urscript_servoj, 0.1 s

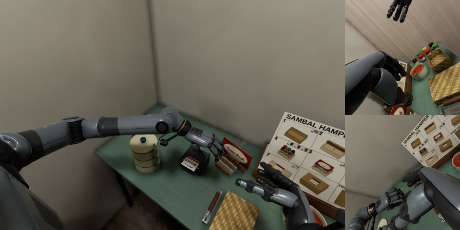R joints -6 35 26 122 -96 71 -114, 472 -220 1248, 19 96 -19, 88 -26 -41, 96, tips 17 -13 122, 29 106 123, 6 107 125, -18 107 121. L joints 45 39 -48 102 81 -40 -29, 579 -63 1079, 17 -40 -90, -18 89 -43, 39, tips 17 -19 124, 26 -74 124, 6 -75 124, -15 -75 121. Torso joints 793. Base. Camera 188 -210 1627, 58 49 -65, 63 -78 -3
servoj([-0.1085, 0.6048, 0.4476, 2.1347, -1.6695, 1.2420, -1.9841]) # right
rq_move(0) # right
set_thumb([0.017, -0.013, 0.122]) # right
set_index([0.029, 0.106, 0.123]) # right
set_middle([0.006, 0.107, 0.125]) # right
set_ring([-0.018, 0.107, 0.121]) # right
servoj([0.7773, 0.6816, -0.8406, 1.7842, 1.4177, -0.6957, -0.5089]) # left
rq_move(152) # left
set_thumb([0.017, -0.019, 0.124]) # left
set_index([0.026, -0.074, 0.124]) # left
set_middle([0.006, -0.075, 0.124]) # left
set_ring([-0.015, -0.075, 0.121]) # left
set_torso([0.793])
set_base([0.000, 0.000, 0.0000])

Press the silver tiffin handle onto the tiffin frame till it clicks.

servoj([-0.1080, 0.6047, 0.4474, 2.1338, -1.6689, 1.2421, -1.9849]) # right
servoj([0.7543, 0.5807, -0.8280, 1.6726, 1.6326, -0.7351, -0.7751]) # left
rq_move(151) # left
set_middle([0.006, -0.075, 0.125]) # left
set_base([0.000, 0.000, 0.0001])
